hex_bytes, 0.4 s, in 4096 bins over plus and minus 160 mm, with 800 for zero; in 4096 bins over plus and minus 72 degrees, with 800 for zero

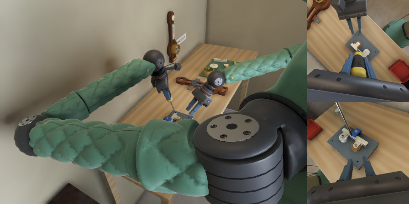R 114 776 906, -64 74 -20, -29 0 96, 30. L 5 625 857, 22 96 16, -2 17 -99, 29. Camera 848, -6 61 79, 99 10 0

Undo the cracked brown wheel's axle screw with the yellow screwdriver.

7FF8017FF800800800BAC9606CF8A06DC749C2CFFF
